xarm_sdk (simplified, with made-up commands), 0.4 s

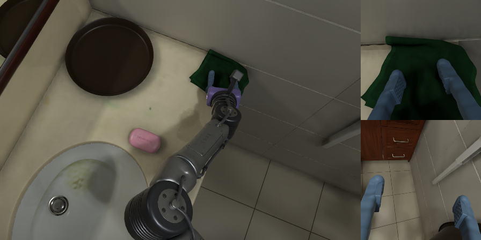R 395 -72 151, 37 65 -66, 91 -39 12, 100. L 630 536 22, 80 23 -56, 27 -96 0, 48. Camera 189 517 933, 29 9 -95, 38 -93 3
right.set_servo_cartesian([394.6, -71.7, 151.1, 169.9, -47.7, 74.3])
right.set_gripper_position(850)
left.set_servo_cartesian([629.6, 535.8, 21.6, -179.9, -55.8, 15.9])
left.set_gripper_position(409)

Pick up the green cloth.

right.set_servo_cartesian([394.8, -71.4, 150.9, 170.0, -47.7, 74.3])
left.set_servo_cartesian([626.7, 536.3, 16.7, -179.8, -55.4, 15.8])
left.set_gripper_position(242)
